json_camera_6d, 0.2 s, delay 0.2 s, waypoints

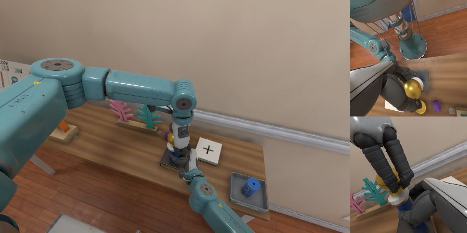R -1 145 643, -73 -14 66, 61 -57 55, 35, tips 15 23 124, 20 73 125, 4 72 125. L -4 80 576, -20 16 97, -27 -96 10, 57, tips 15 -11 124, 21 -83 126, 4 -82 126. Base. Camera 1423, 0 -70 -71
{"right": {"position": [-0.001, 0.145, 0.643], "rotation": [-0.296, -0.812, -0.504, 0.611, -0.566, 0.553], "gripper": 0.035, "thumb": [0.015, 0.023, 0.124], "index": [0.020, 0.073, 0.125], "middle": [0.004, 0.072, 0.125]}, "left": {"position": [-0.004, 0.080, 0.576], "rotation": [-0.942, 0.239, -0.236, -0.268, -0.958, 0.102], "gripper": 0.057, "thumb": [0.015, -0.011, 0.124], "index": [0.021, -0.083, 0.126], "middle": [0.004, -0.082, 0.126]}, "base": [0.000, 0.000, 0.000]}

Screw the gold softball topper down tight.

{"right": {"position": [0.000, 0.148, 0.645], "rotation": [-0.297, -0.816, -0.497, 0.613, -0.562, 0.556], "gripper": 0.020, "thumb": [0.018, 0.059, 0.110], "index": [0.020, 0.046, 0.117], "middle": [0.004, 0.059, 0.121]}, "left": {"position": [-0.002, 0.080, 0.576], "rotation": [-0.648, 0.541, -0.536, -0.608, -0.791, -0.064], "gripper": 0.057, "thumb": [0.015, -0.010, 0.124], "index": [0.021, -0.083, 0.126], "middle": [0.005, -0.083, 0.126]}, "base": [0.000, 0.000, 0.000]}
